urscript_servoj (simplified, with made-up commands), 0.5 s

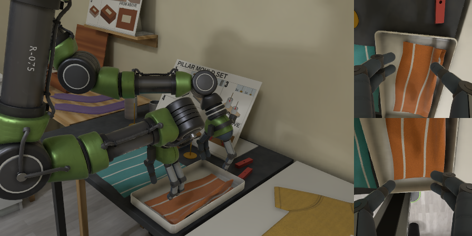R joints 6 -21 119 42 -100 84, 337 -168 883, 8 3 -100, 9 -100 -3, 59, tips 0 -39 146, 12 37 146, -12 37 146. L joints -35 26 66 26 -66 124, 548 -149 884, 8 7 -99, 10 -99 -6, 59, tips 0 39 145, 12 -38 147, -12 -37 147. Torso joints 714. Base. Camera -129 -767 1394, 59 71 -39, 78 -63 5
right: servoj([0.0988, -0.3654, 2.0802, 0.7372, -1.7414, 1.4697])
right: rq_move(135)
right: set_thumb([0.000, -0.039, 0.146])
right: set_index([0.012, 0.037, 0.146])
right: set_middle([-0.012, 0.037, 0.146])
left: servoj([-0.6167, 0.4570, 1.1504, 0.4617, -1.1503, 2.1605])
left: rq_move(135)
left: set_thumb([0.000, 0.039, 0.145])
left: set_index([0.012, -0.038, 0.147])
left: set_middle([-0.012, -0.037, 0.147])
set_torso([0.714])
set_base([0.000, 0.000, 0.0000])

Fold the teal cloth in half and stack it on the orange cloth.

right: servoj([-0.4541, -0.3236, 2.0667, 0.6339, -1.4469, 1.9532])
right: rq_move(134)
right: set_index([0.012, 0.038, 0.146])
right: set_middle([-0.012, 0.038, 0.147])
left: servoj([-0.3885, 0.2336, 1.4835, 0.5850, -1.3896, 2.0153])
left: rq_move(134)
left: set_thumb([0.000, 0.039, 0.146])
left: set_middle([-0.012, -0.038, 0.147])
set_base([0.000, 0.000, -0.0003])
